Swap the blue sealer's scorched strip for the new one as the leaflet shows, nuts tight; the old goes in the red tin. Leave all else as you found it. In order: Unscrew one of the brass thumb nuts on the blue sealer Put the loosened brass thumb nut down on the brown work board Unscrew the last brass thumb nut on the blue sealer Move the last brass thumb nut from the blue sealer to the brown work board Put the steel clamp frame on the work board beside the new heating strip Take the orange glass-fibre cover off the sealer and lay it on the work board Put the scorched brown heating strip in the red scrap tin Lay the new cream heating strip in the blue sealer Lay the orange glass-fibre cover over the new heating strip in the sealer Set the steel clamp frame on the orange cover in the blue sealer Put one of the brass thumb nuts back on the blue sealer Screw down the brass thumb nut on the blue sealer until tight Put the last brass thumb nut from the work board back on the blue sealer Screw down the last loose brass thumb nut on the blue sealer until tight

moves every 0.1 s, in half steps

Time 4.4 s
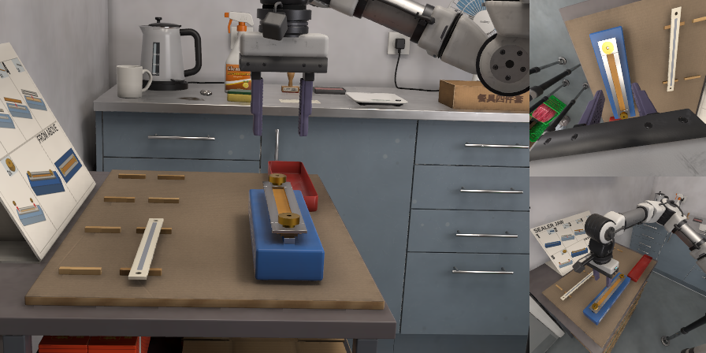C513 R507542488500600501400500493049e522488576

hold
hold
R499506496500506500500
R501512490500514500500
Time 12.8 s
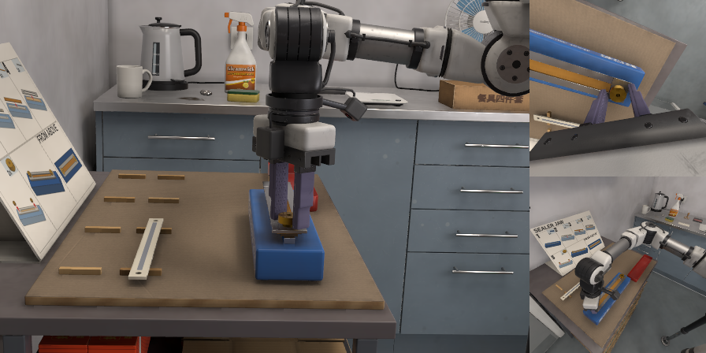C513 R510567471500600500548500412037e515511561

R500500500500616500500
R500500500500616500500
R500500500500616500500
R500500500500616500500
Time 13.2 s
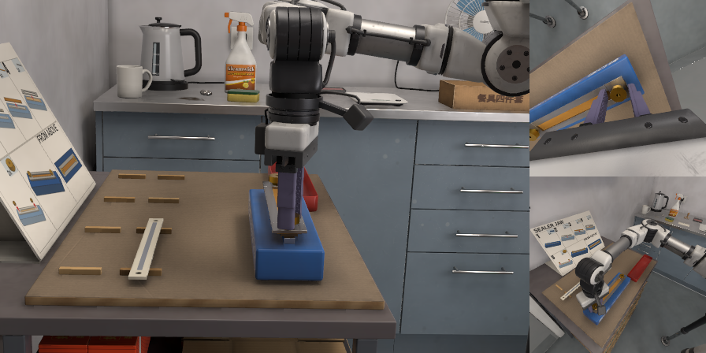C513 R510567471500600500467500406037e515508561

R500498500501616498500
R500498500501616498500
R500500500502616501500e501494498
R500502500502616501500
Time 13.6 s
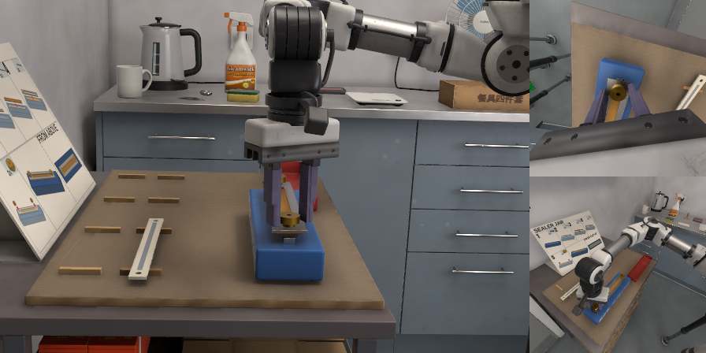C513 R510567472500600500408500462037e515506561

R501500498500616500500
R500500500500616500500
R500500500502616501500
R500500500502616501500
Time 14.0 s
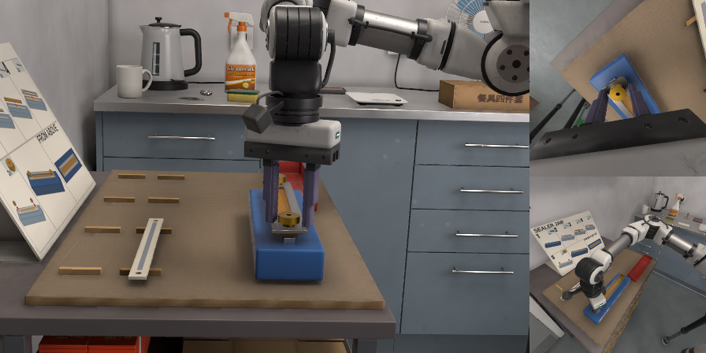C513 R510567471500600500410500543037e516503560

R500498500500616500500
R500500500500616500500
R500500500500618500500
R500500500500616500500
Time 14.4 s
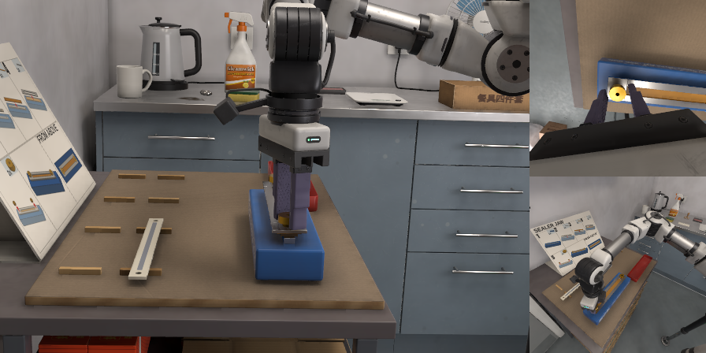C513 R510567471500600500472500596037e517498560

R500500500500616500500
R500500500503616499500
R500498500503616499500
R500500500502616501500
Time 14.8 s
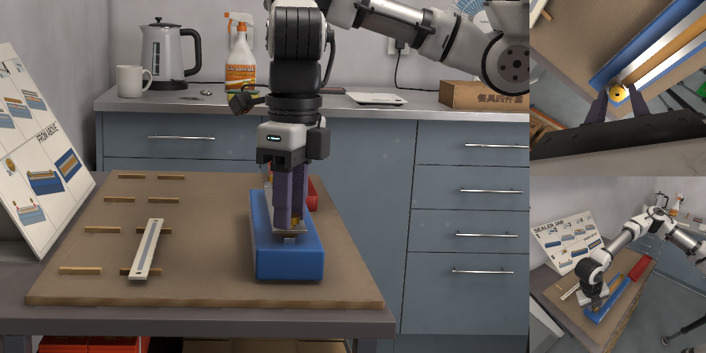C513 R510567471501600500552499585037e518493559

R500500500500616500500
R500500500500608500500
R500500500500570500500
R500500500500528500500
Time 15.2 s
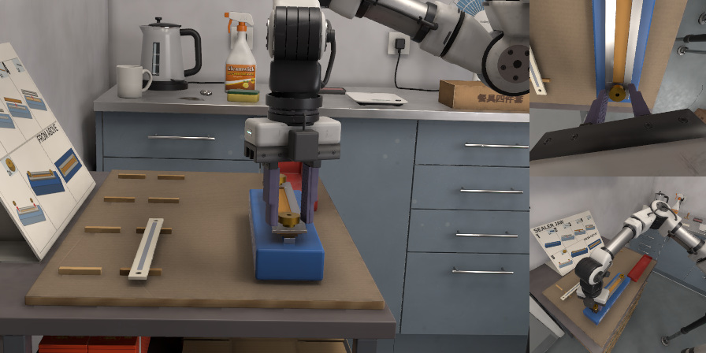C513 R510567471500600500595500530037e520488558

hold
R500500500500500500484
R500500500
R500498500
hold
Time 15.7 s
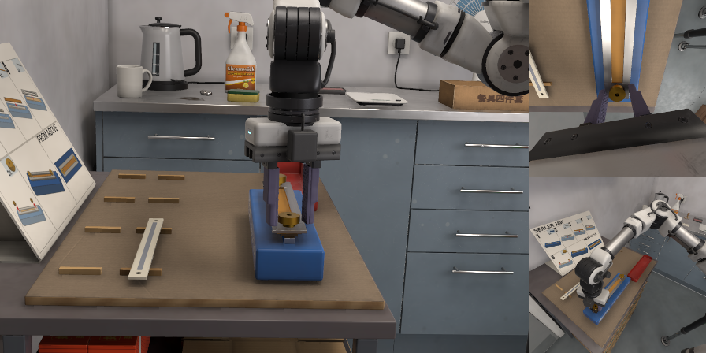C513 R510567471500600500596500528037e520488558

hold
hold
hold
R502500501500498500494
hold
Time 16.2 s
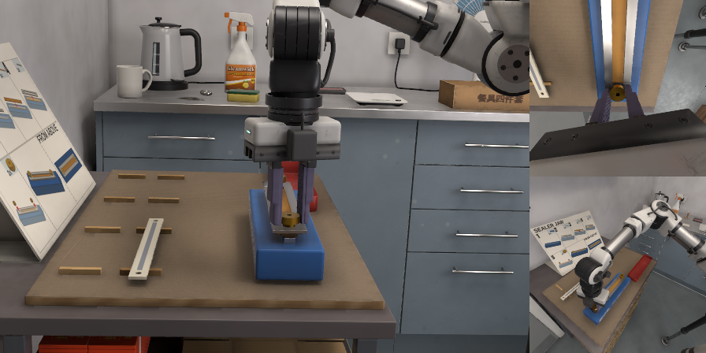C513 R510567471500600500596500529025e520488558

R502500501500500500500
hold
R502500501500492500500
R502500501500454500500
R502500501500412500500
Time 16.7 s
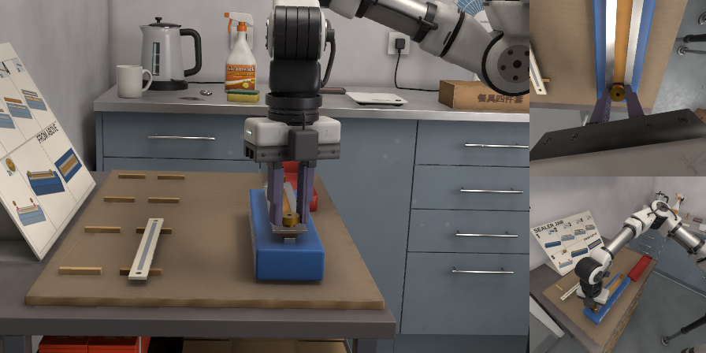C513 R510567471500600500591500540025e520488558

R502500501500388500500
R502500501500382500500
R502500501498382499500
R502500501498382499500
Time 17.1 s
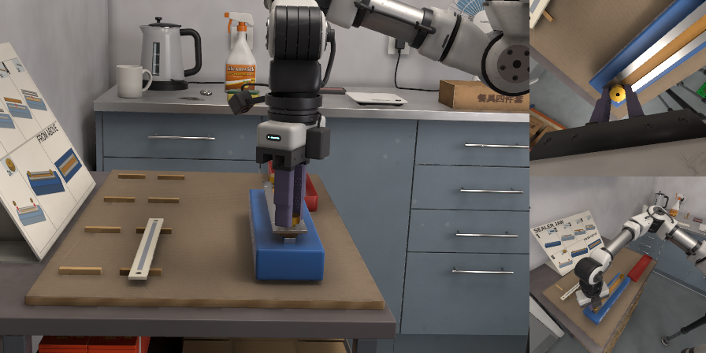C513 R510567471500600500533500594025e518494559

R502500501498382499500
R502500501498382499500
R502500501498384499500
R502500501498384499500
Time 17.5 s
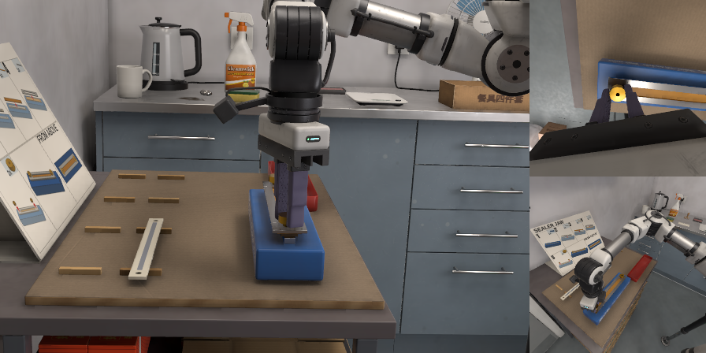C513 R510567471500600500462500592025e517498560

R502500501498382499500
R502500501498382499500
R502500501499382497500
R502502501499382497500
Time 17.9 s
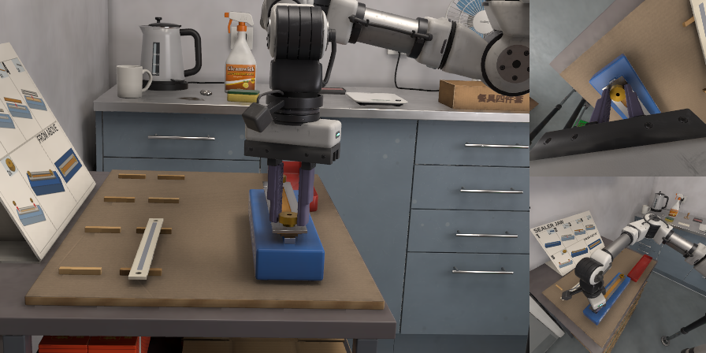C513 R510567471500600500403500523025e516502560

R502502501499382497500
R502502501498384499500
R501502503500384500500
R502502501500384500500
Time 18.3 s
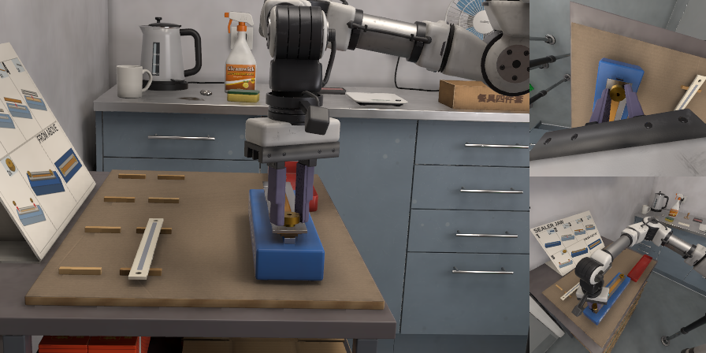C513 R510567471500600500418500443025e515506561

R502502501500384500500
R502502501500384500500e497520501
R502502501500384500500
R502502501500384500500
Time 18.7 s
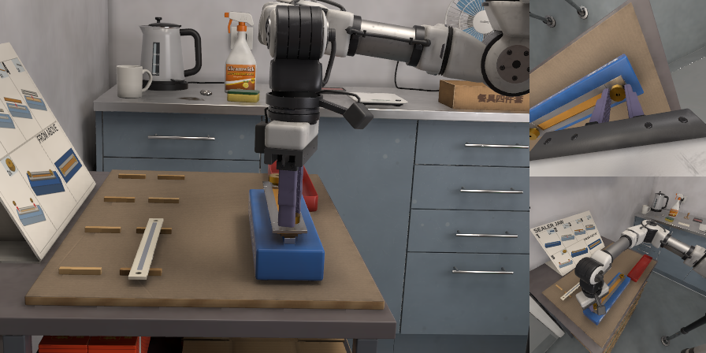C513 R510567471500600500487500401025e515509561

R502502501500382500500
R502502501500382500500
R502502501498384499500
R502502501499392497514
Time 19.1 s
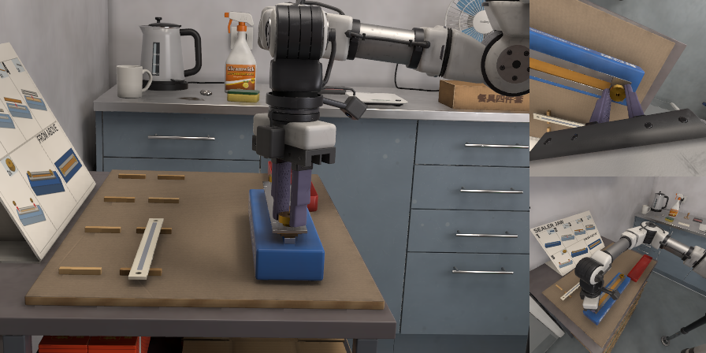C513 R510567471500600500565500424025e515511561

R502502501501430498512
R502502501500472500500
hold
hold
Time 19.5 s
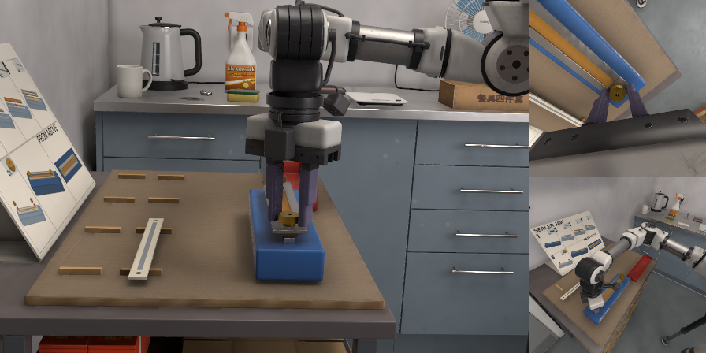C513 R510567471500600500586500448037e515512561

hold
hold
hold
R500498500500546500500
R498498499500594500500
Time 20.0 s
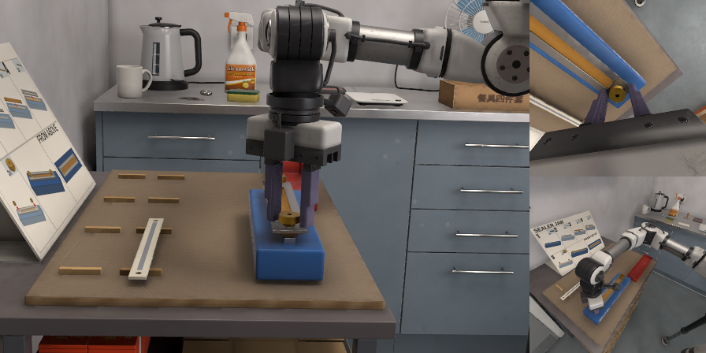C513 R510567471500600500579500439037e515512561

R500500500501616498500e500498500
R500500500501616498500
R500500500500616500500
R500500500502616501500
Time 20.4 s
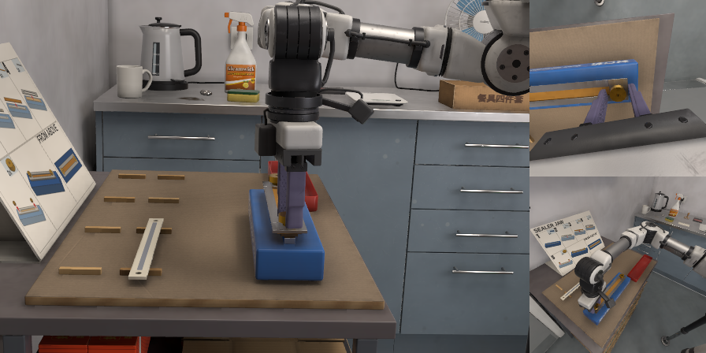C513 R510567471500600500508500400037e515510561

R500500500502616501500
R500500500500616500500
R500500500500616500500
R500500500500616500500
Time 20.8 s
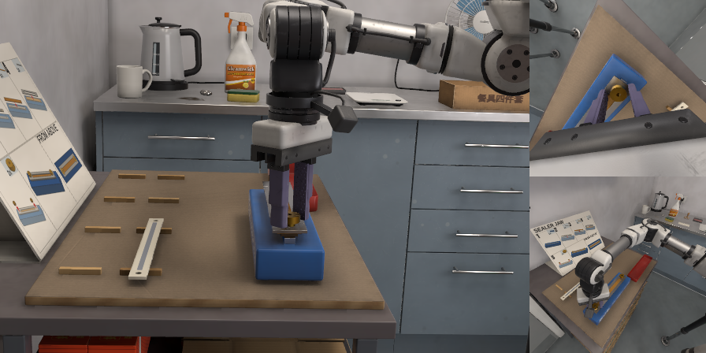C513 R510567471500600500431500428037e515507561

R498500499500616500500
R500500500500616500500
R500500500500616500500
R500500500502616501500
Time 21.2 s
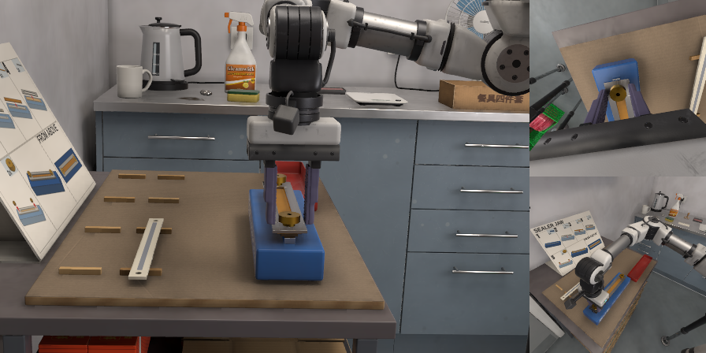C513 R510567471500600500400500503037e516504561

R500500500503616499500
R500500500500616500500
R500500500500616500500
R500500500500616500500
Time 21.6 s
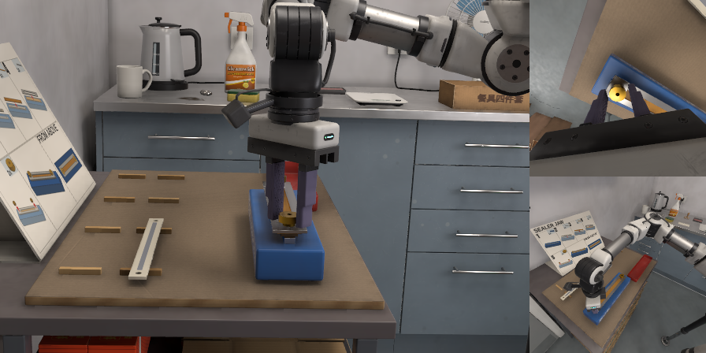C513 R510567471500600500435500576037e516500560

R500500500500616500500
R500498500502616501500
R500500500500616500500
R500500500500616500500
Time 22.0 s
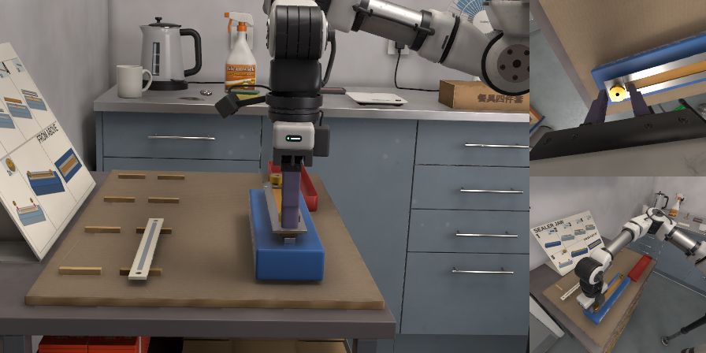C513 R510567471500600500513500599037e518495560

R500500500500616500500e506482496
R500498500501616498500
R500500500501616498500
R500500500502608501500
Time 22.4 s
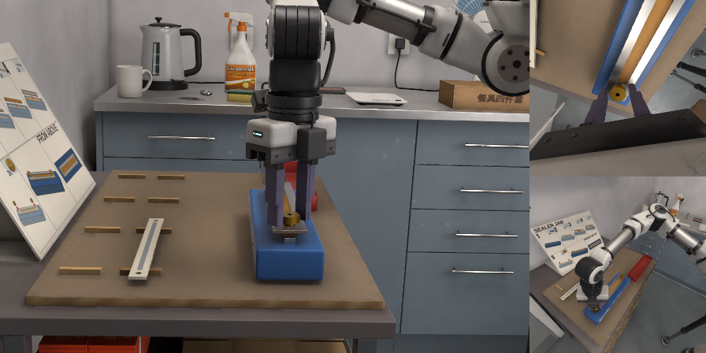C513 R510567471500600500582500557037e519490559

R500500500502570501500
R500500500500528500500
hold
R500500500500500500484
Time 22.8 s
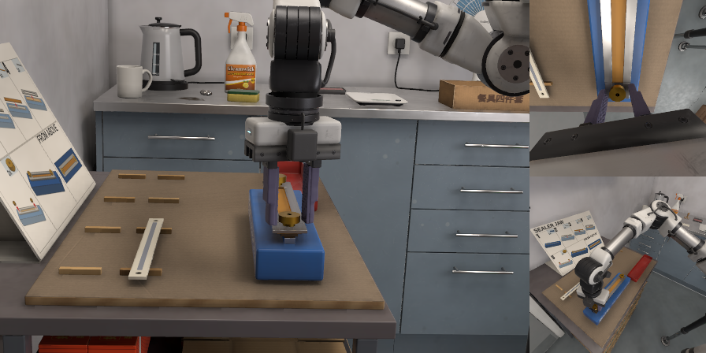C513 R510567471500600500596500528037e520488558

hold
R500498500
hold
hold
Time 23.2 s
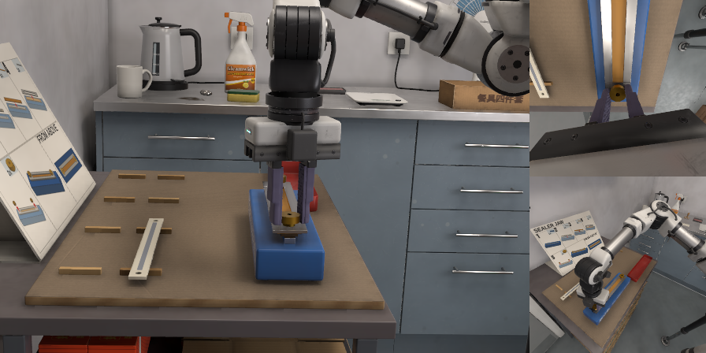C513 R510567471500600500596500528025e520488558

hold
R500500500500500500494
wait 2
R500500500500452500500
R500500500498406499500
R500500500498386499500
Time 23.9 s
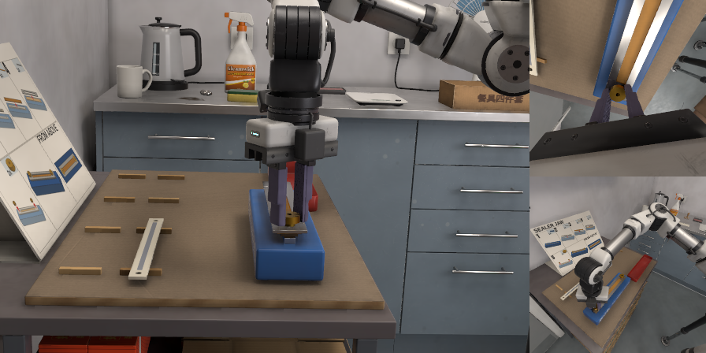C513 R510567471500600500576500565025e519490558

R502500501498384499500
R502500501500384500500
R502500501500384500500
R502500501498384499500
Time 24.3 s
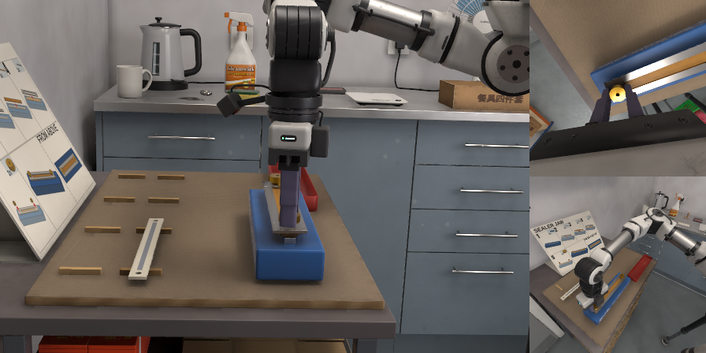C513 R510567471500600500502500600025e518495559

R502500501498384499500
R502500501498384499500
R502500501498384499500
R502500501498382499500
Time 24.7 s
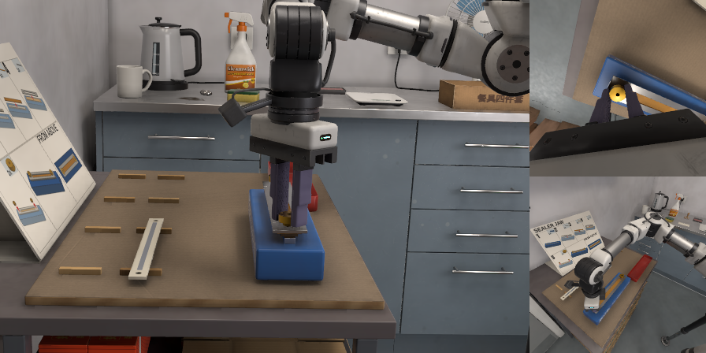C513 R510567471500600500427500569025e516500560

R502500501498382499500
R502500501498384499500
R502500501498384499500
R502500501499384497500
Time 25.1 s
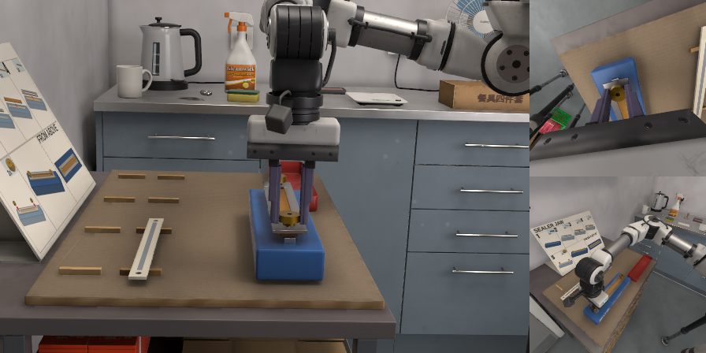C513 R510567471500600500400500492025e516504561

R502500501501384498500
R502500501500384500500
R502500501500384500500
R502500501500384500500e497524503
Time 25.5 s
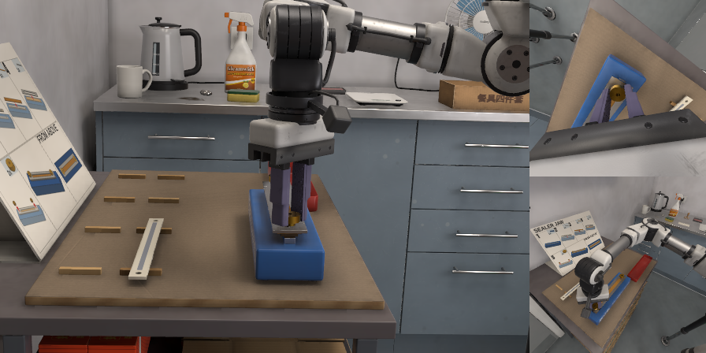C513 R510567471500600500439500421025e515507561

R502500501498382499500
R500500500498382499500
R500500500500384500500
R500500500500384500500
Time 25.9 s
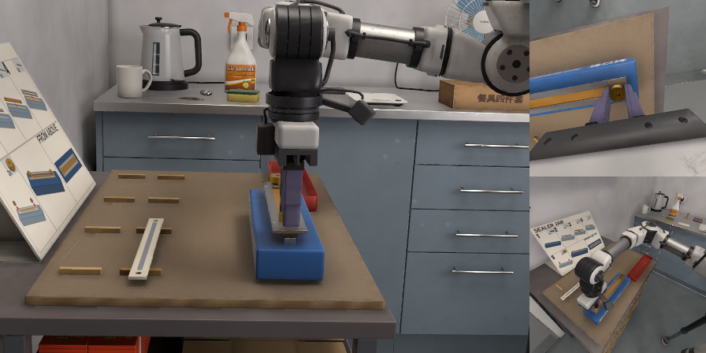C513 R510567471500600500519500402025e515511561

R502500501500384500500
R502502501500384500500
R502502501500392500515
R500500500498430499512
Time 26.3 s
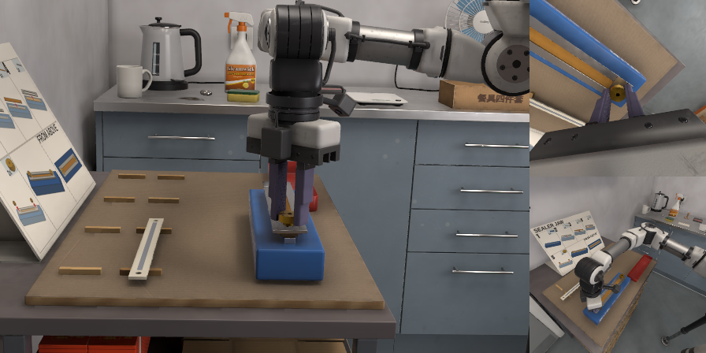C513 R510566471500600500582500443025e514512561

R500500500500472500500
hold
R502500501500500500500
hold
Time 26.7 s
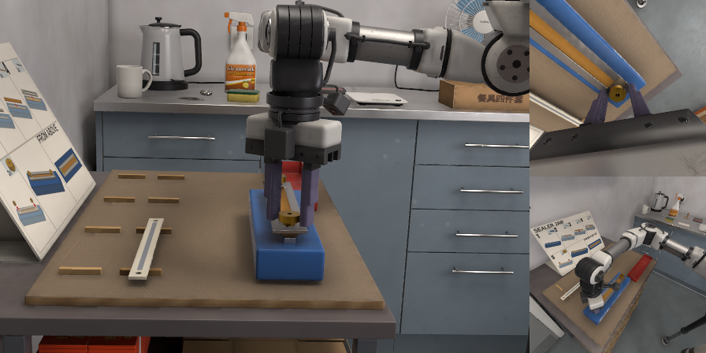C513 R510566471500600500585500448037e514512561

R500500500
hold
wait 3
R500500500500546500500
R500500500500592500500
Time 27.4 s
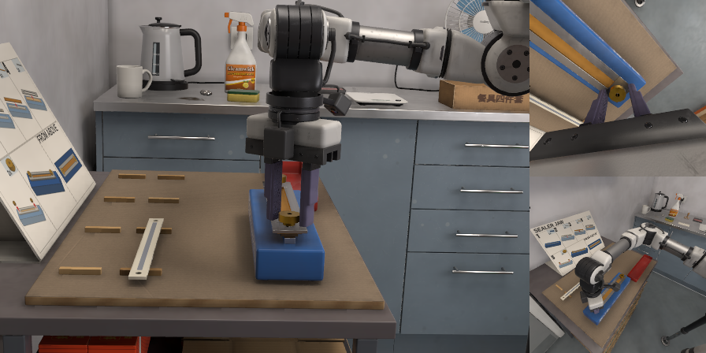C513 R510567471500600500579500439037e514512561

R500500500500614500500
R500500500501616498500
R500500500501618498500
R500500500502618501500e501494498
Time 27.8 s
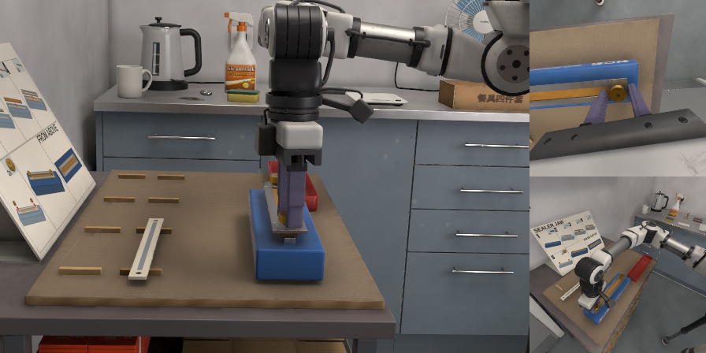C513 R510567471500600500508500400037e515510561

R500500500502616501500
R500500500500616500500
R500500500500616500500
R500500500500616500500
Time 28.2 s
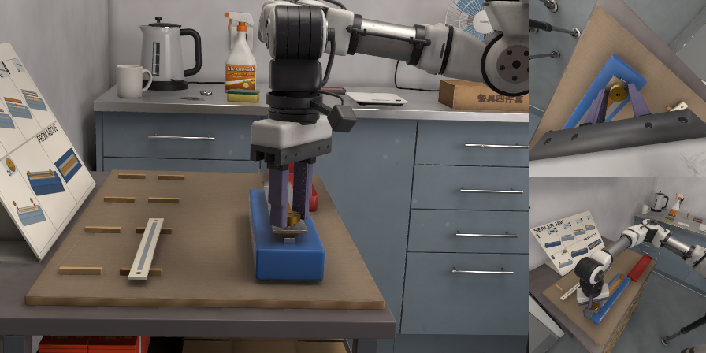C513 R510567471500600500431500428037e515508561

R500500500500616500500
R499500502500616500500
R500500500500616500500
R500498500502616501500
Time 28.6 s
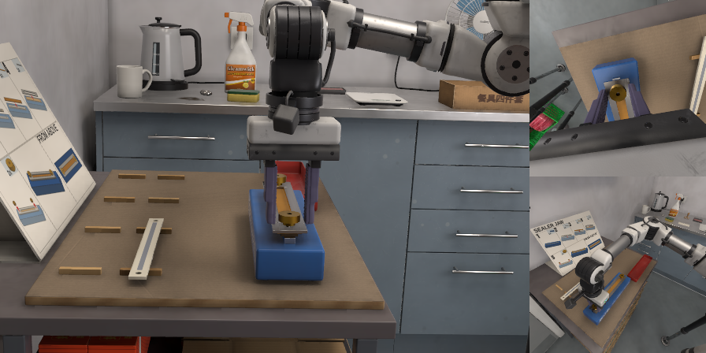C513 R510567471500600500400500503037e516504561

R500498500502616501500
R500500500500616500500
R500500500500616500500
R500500500500616500500
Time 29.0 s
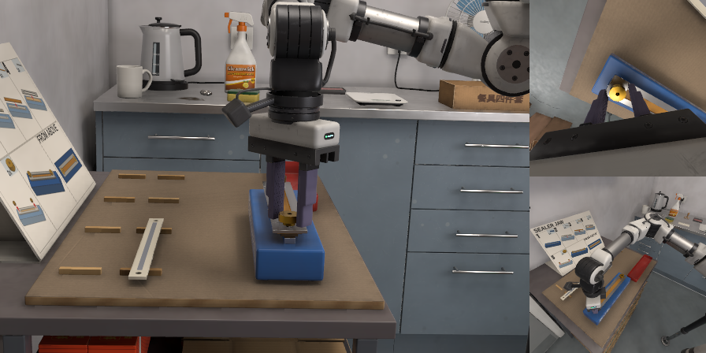C513 R510566471500600500428500569037e516500560

R500500500500616500500
R500500500500616500500
R500500500501616498500
R500500500501616498500
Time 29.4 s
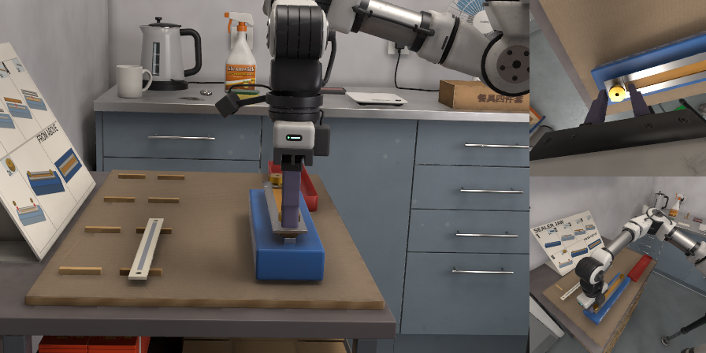C513 R510567471500600500503500600037e518495560

R500500500502616501500
R500500500502616501500
R501500498500616500500e506480494
R500500500500608500500
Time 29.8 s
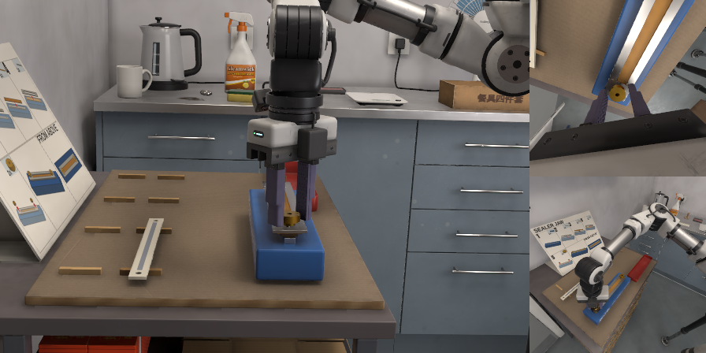C513 R510567471500600500583500556037e519490559

R500500500500570500500
hold
hold
R499500502500500500484
